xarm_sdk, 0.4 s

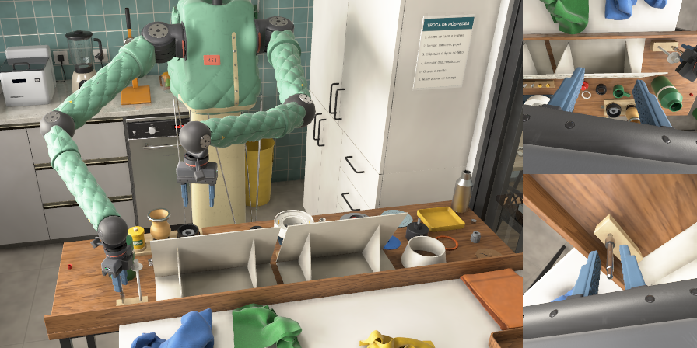R 858 -466 920, 0 0 -100, -87 49 0, 26. L 918 -210 1232, 0 0 -100, -27 -96 0, 64. Base. Camera 2303 -352 2081, -85 20 -48, 23 97 1
right.set_servo_cartesian([858.4, -466.5, 920.4, -179.8, 0.0, -119.6])
right.set_gripper_position(204)
left.set_servo_cartesian([918.3, -210.4, 1232.5, 179.9, 0.2, -15.5])
left.set_gripper_position(497)
base.move(0.0, 0.0, 0.0)

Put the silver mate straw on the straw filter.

right.set_servo_cartesian([858.6, -466.8, 920.4, -179.8, 0.0, -119.6])
right.set_gripper_position(3)
left.set_servo_cartesian([918.4, -210.4, 1232.5, 179.9, 0.2, -15.5])
